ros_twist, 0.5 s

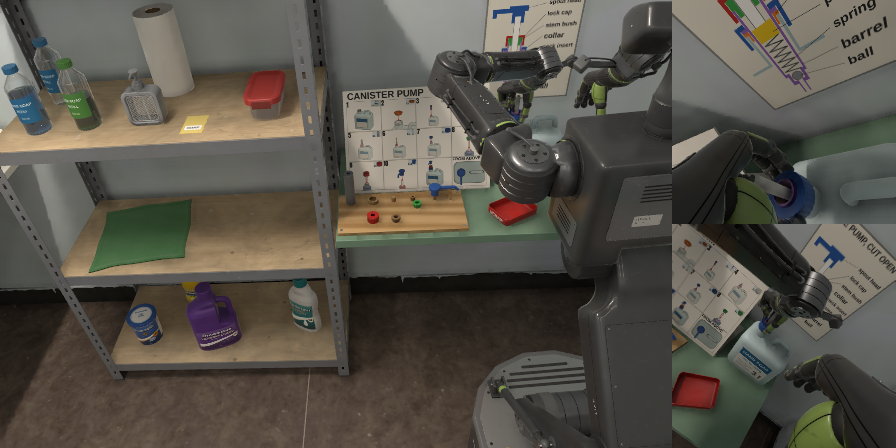R 281 2 1078, 0 1 -100, 100 0 0, 96, tips 15 -12 123, 21 106 124, 4 106 125, -13 107 122, -28 104 102. L 570 66 927, -1 0 -100, -94 -33 1, 38, tips 15 -20 124, 24 -74 125, 6 -73 125, -10 -40 60, -21 -39 55. Base. Camera -793 560 1742, 76 3 -65, -4 -100 -9

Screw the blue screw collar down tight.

right_twist: {linear: {x: 0.000, y: 0.001, z: 0.000}, angular: {x: 0.00, y: 0.00, z: 0.00}}
right_gripper: {position: 0.096}
right_thumb: {thumb_x: 0.000, thumb_y: 0.000, thumb_z: 0.000}
right_index: {index_x: 0.000, index_y: 0.000, index_z: 0.000}
right_middle: {middle_x: 0.000, middle_y: 0.000, middle_z: 0.000}
right_ring: {ring_x: 0.000, ring_y: 0.000, ring_z: 0.000}
right_little: {little_x: 0.000, little_y: 0.000, little_z: 0.000}
left_twist: {linear: {x: 0.001, y: 0.003, z: -0.003}, angular: {x: 0.02, y: -0.01, z: -1.77}}
left_gripper: {position: 0.024}
left_thumb: {thumb_x: 0.000, thumb_y: 0.000, thumb_z: 0.000}
left_index: {index_x: 0.000, index_y: 0.000, index_z: 0.000}
left_middle: {middle_x: 0.000, middle_y: 0.000, middle_z: 0.000}
left_ring: {ring_x: 0.000, ring_y: -0.002, ring_z: -0.006}
left_little: {little_x: 0.000, little_y: -0.002, little_z: -0.004}
cmd_vel: {linear: {x: 0.000, y: 0.000}, angular: {z: 0.000}}
